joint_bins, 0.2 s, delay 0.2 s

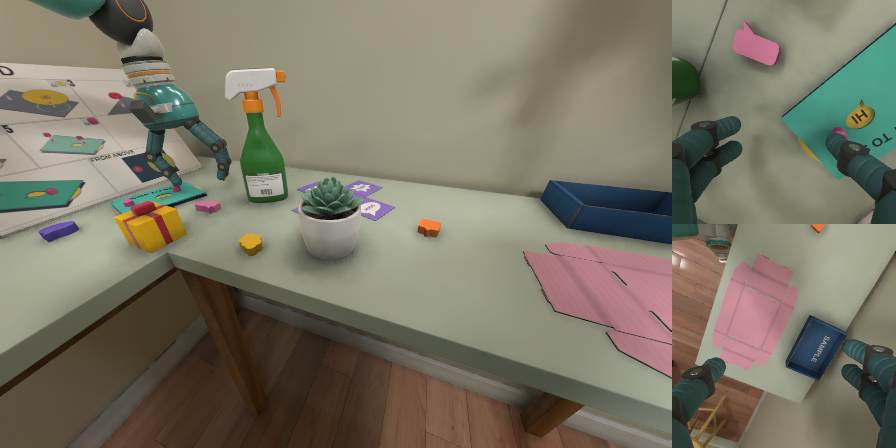R joints 116 111 -60 119 119 -107 39, 362 -377 305, 0 0 -100, 100 3 0, 100, tips 0 -59 146, 12 58 146, -12 58 147. L joints 114 57 -101 71 -68 65 124, 626 215 41, 1 -13 -99, -3 99 -13, 71, tips 0 44 145, 12 -44 146, -12 -44 146. Torso joints 379. Base. Head -6 31. Camera 183 -9 185, 85 -8 -52, -10 -100 0

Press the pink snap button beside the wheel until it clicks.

128 128 128 128 128 128 128 203 128 128 128 128 128 128 128 128 128 125 129 130 128 129 125 125 146 128 128 128 128 128 128 128 128 128 128 128 128 128 128 128
